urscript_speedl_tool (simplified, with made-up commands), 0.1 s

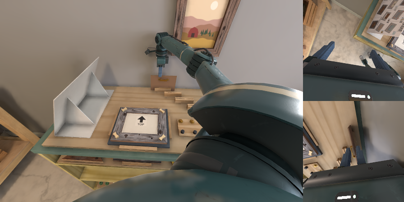R 56 372 676, 0 100 2, 6 -2 100, 17. L -580 107 138, -7 94 33, 98 1 19, 110. Base. Head -45 42. Camera 522, 0 67 74, 100 0 0

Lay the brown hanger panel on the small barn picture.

right: speedl(in_tool([-0.004, 0.006, 0.045, 0.00, 0.00, 0.00]), a=5)
right: rq_move(215)
left: speedl(in_tool([0.000, 0.000, 0.000, 0.00, 0.00, 0.00]), a=5)
left: rq_move(0)
set_base([0.000, 0.000, 0.00])
set_head([0.00, 0.00])
